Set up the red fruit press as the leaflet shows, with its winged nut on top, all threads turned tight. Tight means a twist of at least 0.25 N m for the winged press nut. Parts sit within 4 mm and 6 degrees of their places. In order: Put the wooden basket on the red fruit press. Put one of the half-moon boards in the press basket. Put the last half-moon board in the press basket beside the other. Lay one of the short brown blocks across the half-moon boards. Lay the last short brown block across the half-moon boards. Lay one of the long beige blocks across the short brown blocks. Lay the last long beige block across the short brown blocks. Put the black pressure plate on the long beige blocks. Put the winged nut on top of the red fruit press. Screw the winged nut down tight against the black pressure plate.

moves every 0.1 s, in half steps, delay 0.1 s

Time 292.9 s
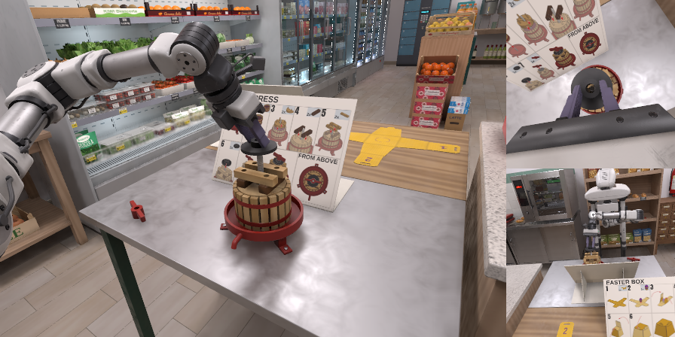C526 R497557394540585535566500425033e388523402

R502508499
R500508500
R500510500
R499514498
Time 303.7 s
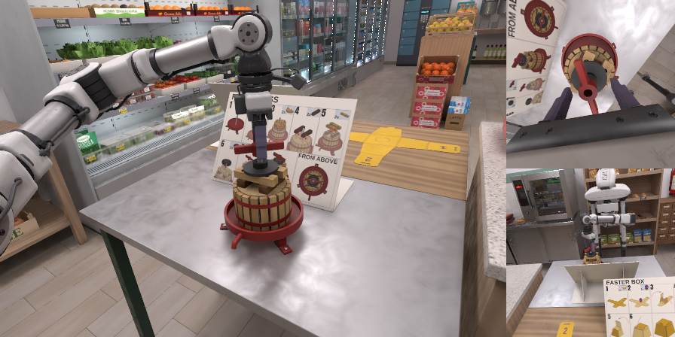C526 R497562392500600500509500400071e409525403

R515500481
R530500476
R545500469
R551500458
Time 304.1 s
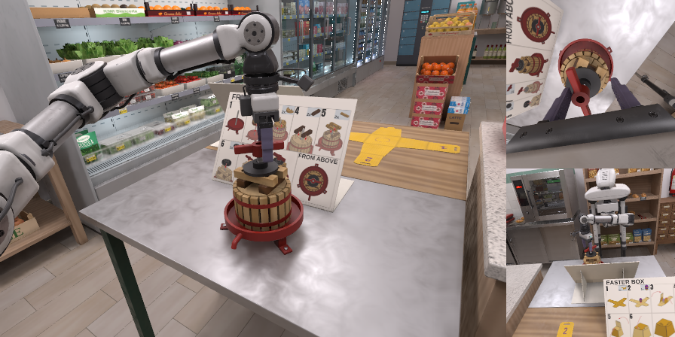C526 R501562388500600500509500400080e412524403

R537502436
R510502420
R468500421
R437500443
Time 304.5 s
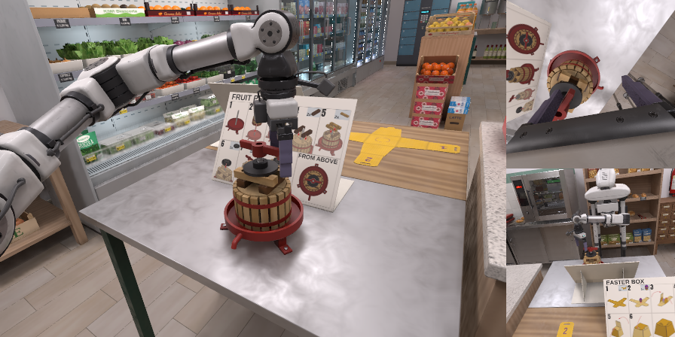C526 R506562374500600500509500400110e421522400

R417502487
R417502527
R445502564
R485500583
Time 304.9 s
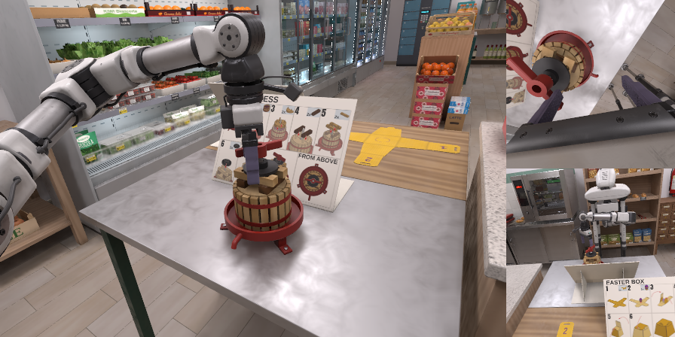C526 R491563374500600500509500400109e408522403

R532502579
R564504558
R583502515
R581502474
